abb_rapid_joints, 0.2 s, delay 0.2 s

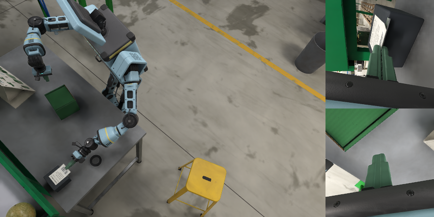R joints 108 30 -90 99 92 -91 3, 474 -115 232, 0 -1 -100, 91 -41 0, 0. L joints 54 50 -56 71 -32 -23 12, 673 460 85, 96 12 -26, -25 -3 -97, 0. Torso joints 481. Base. Camera 527 1042 1647, -35 -31 -88, -78 62 9
T_ROB_R: MoveAbsJ [108.1,29.6,-89.6,98.7,92.0,-91.5,3.1], vmax, fine, tool0;
T_ROB_R: g_MoveTo 0.0;
T_ROB_L: MoveAbsJ [54.0,49.8,-56.4,71.3,-32.5,-22.6,12.3], vmax, fine, tool0;
T_ROB_L: g_MoveTo 0.3;
Set_torso [481.1];
Set_base [0.0,0.0,0.0];

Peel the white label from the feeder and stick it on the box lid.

T_ROB_R: MoveAbsJ [108.1,29.5,-89.6,98.6,92.1,-91.5,3.1], vmax, fine, tool0;
T_ROB_L: MoveAbsJ [54.6,49.9,-57.1,71.2,-31.1,-22.6,11.6], vmax, fine, tool0;
T_ROB_L: g_MoveTo 0.2;
